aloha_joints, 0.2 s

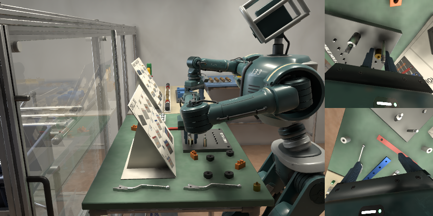R joints 112 95 -102 126 -86 99 -107, 305 -401 131, 0 0 -100, 66 75 0, 106. L joints 79 10 -92 104 77 -71 5, 349 -101 32, 0 -31 -95, 100 0 0, 29. Torso joints 372. Base. Camera 431 1160 493, 3 -97 -24, -100 -2 -4
[1.381, 0.180, -1.599, 1.822, 1.352, -1.241, 0.079, 0.26, 1.951, 1.660, -1.775, 2.204, -1.493, 1.734, -1.872, 0.96, 0.372, 0.000, 0.000, 0.000]

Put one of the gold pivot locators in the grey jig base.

[1.381, 0.181, -1.598, 1.822, 1.354, -1.241, 0.078, 0.51, 1.921, 1.596, -1.788, 2.111, -1.484, 1.698, -1.792, 0.64, 0.372, 0.000, 0.000, 0.000]
